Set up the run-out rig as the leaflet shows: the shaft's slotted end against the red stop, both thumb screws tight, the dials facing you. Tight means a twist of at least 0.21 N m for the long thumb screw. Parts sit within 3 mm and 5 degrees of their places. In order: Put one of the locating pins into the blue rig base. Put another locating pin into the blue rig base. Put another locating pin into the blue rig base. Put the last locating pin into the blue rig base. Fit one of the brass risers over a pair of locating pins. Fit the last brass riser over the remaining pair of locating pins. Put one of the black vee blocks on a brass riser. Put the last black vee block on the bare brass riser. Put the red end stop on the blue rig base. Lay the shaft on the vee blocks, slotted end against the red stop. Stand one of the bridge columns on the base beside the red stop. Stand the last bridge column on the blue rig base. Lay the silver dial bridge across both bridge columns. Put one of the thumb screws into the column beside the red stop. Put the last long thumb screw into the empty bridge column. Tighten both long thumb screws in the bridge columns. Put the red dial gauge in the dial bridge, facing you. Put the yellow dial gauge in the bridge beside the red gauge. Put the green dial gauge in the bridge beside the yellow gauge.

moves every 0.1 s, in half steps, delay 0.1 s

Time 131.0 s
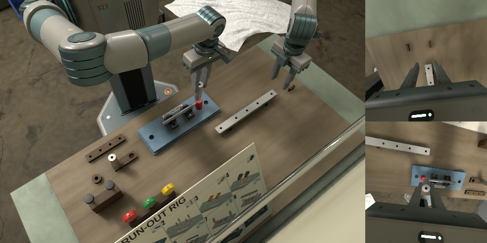C560 R515707403491599494420489441026e452621361 L588726418500600500559500419047e600662502

R534554528
R513556511 L496498499
R503548503
R497534501498500499500
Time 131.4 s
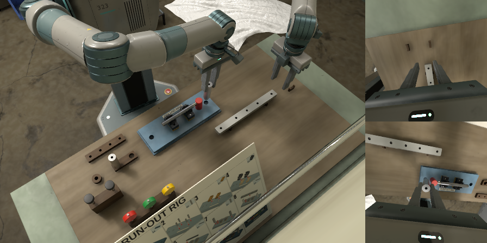C560 R520717406492599494420490441026e458627363 L588726418500600500559500419047e600662502

R497522501
R497512501
hold
hold
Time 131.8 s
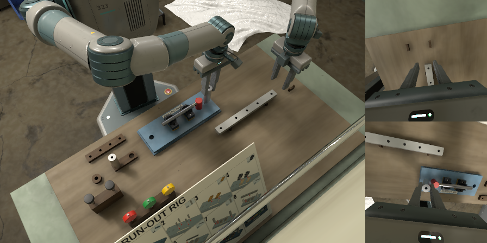C560 R520721406492599494420490441026e459629363 L588726418500600500559500419047e600662502

hold
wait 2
R495498502
R495502502
R495504502
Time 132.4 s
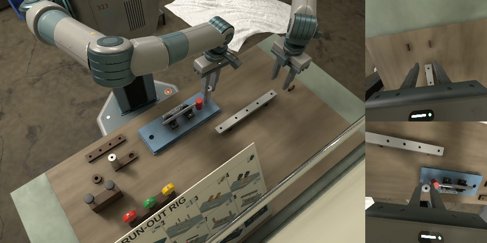C560 R520721406492599494420490441026e459629363 L588726418500600500559500419047e600662502

R497506501
R499504504
R500502504
R502498505
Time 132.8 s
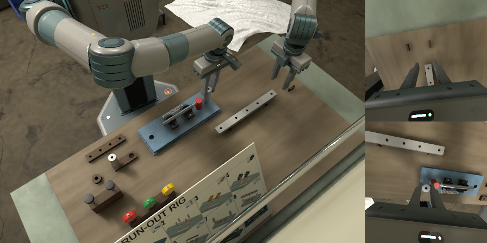C560 R520723406492599494420489441026e460630363 L588726418500600500559500419047e600662502

R502500505
R500502504503500497500
R497504501505500493500
R496506500508500490500
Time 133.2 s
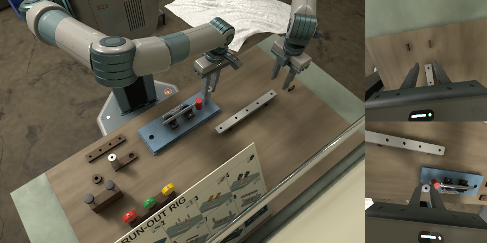C560 R520723407492599494420490441026e459630363 L587726418500600500559500419047e600662502

R494508500508500490500
R492510499508500490500
R492514499508500490500
R492516499
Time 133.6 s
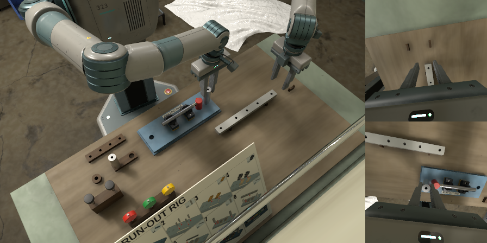C560 R519723406498600498419497441026e455631359 L587726418500600500559500419047e600662502

R499496502499500504500
hold
hold
hold
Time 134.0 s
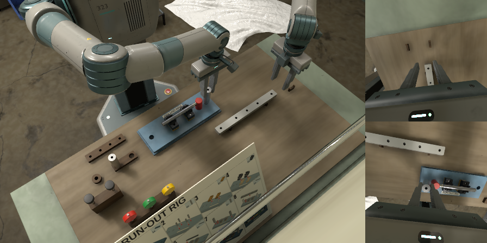C560 R520723406495600497419494441026e457631360 L588726418499600500559500419047e600662502

hold
hold
R497496501
R497492501
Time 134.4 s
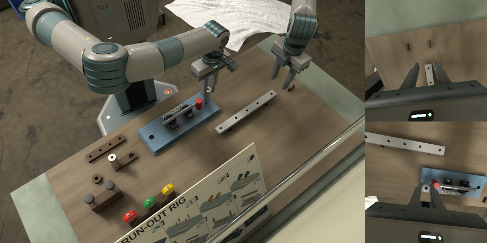C560 R520723406496600497419495441026e456631360 L588726418500600500559500419047e600662502

R497492501497500501500
R495494502494500504500
R496498505493500506500
R498500506496500505500
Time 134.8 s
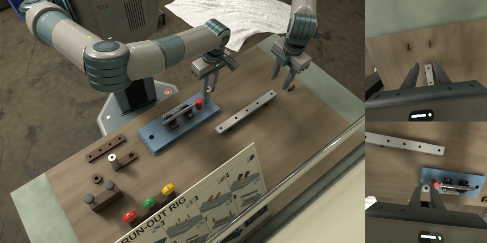C560 R519722406494600495420492441026e458630362 L588726418500600500559500419047e600662502

R502502505
R503500503
R501500503
R499500502501500496500
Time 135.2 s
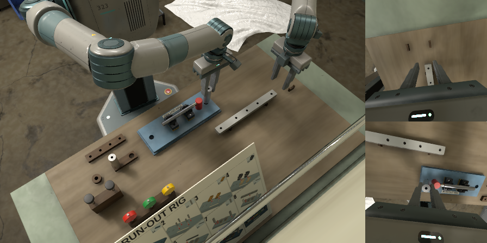C560 R520723407493600494420491441026e459630363 L588726418500600500559500419047e600662502

R496504500504500495500
R494506500505500491500
R491508496507500492500
R491510496507500492500
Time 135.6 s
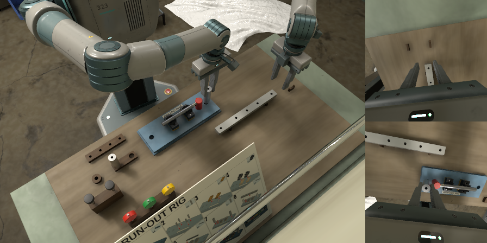C560 R520723407497600497419496441026e456631360 L587726418500600500559500419047e600662502

R491512496507500494500
R491514496504500495500
R501498503499500502500
hold
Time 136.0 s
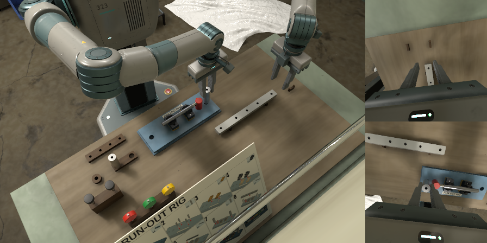C560 R519723406501600500419501441026e453632357 L587726418500600500559500419047e600662502

hold
hold
hold
hold
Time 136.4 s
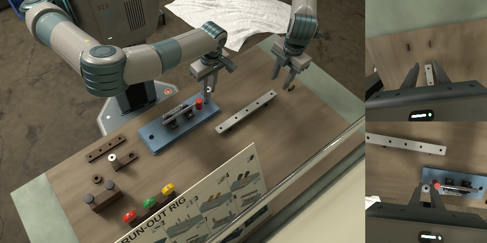C560 R520723406499600499419499441026e455632358 L588726418500600500559500419047e600662502

R497498503501500498500
R497496503
R497494503499500502500
R496492500496500509500
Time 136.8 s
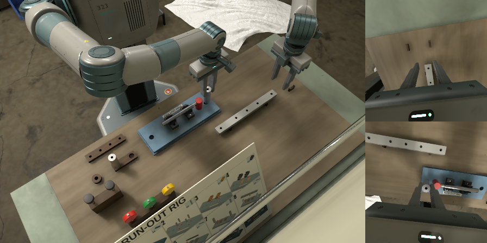C560 R520723407500600499419499441026e454631358 L588726418500600500559500419047e600662502

R496494500493500512500
R497500501492500510500
R497502501493500506500
R499502502
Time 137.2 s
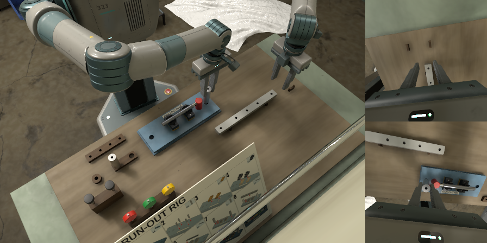C560 R520723407493600495420491441026e458631362 L588726418500600500559500419047e600662502

R500500504
R502500505
R502502505503500499500
R501506503504500495500
